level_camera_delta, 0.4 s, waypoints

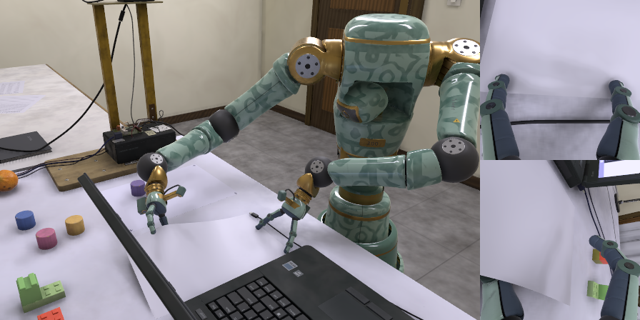R -156 450 640, 23 44 -87, -29 -82 -49, 48, tips 0 -28 97, 0 31 97. L 67 492 694, -60 70 -38, -53 0 84, 83, tips 0 50 96, 0 -50 97. Camera 500, 0 41 91, 100 0 0

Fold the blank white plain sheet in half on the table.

R494502496489484528484t500508500i500491500 L500503500500500500490t500499501i500502501
